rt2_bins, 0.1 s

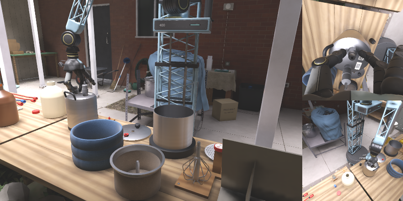R 542 -464 228, 0 0 -100, -100 8 0, 35, tips 0 -30 176, 30 123 158, 0 28 178, -30 124 157. Camera 1492 297 507, -91 -29 -29, -31 95 1

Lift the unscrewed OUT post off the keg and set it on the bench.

0 128 128 128 128 128 94 211 128 130 128 128 128 128 128 126 128 128 128 128
